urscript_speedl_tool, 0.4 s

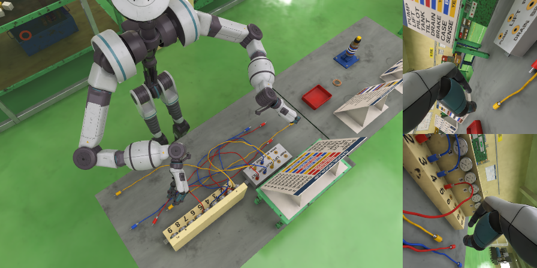R -151 1448 425, -48 74 -47, 53 -18 -83, 14, tips 21 34 154, 23 82 155, 9 55 93. L 521 1448 905, 55 76 36, -65 11 75, 14, tips 21 -34 153, 23 -82 155, 8 -54 93. Base. Camera 1580, 0 88 48, 100 0 0

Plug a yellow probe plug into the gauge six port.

speedl(in_tool([0.054, -0.021, 0.087, -0.09, -0.37, -0.39]), a=5) # right
rq_move(226) # right
set_thumb([0.000, 0.000, 0.000]) # right
set_index([0.000, 0.000, 0.000]) # right
set_middle([0.000, 0.000, 0.000]) # right
speedl(in_tool([0.022, 0.020, 0.118, 0.06, -0.41, 0.17]), a=5) # left
rq_move(225) # left
set_thumb([0.000, 0.000, 0.000]) # left
set_index([0.000, 0.000, 0.000]) # left
set_middle([0.000, 0.000, 0.000]) # left
set_base([0.000, 0.000, 0.000])
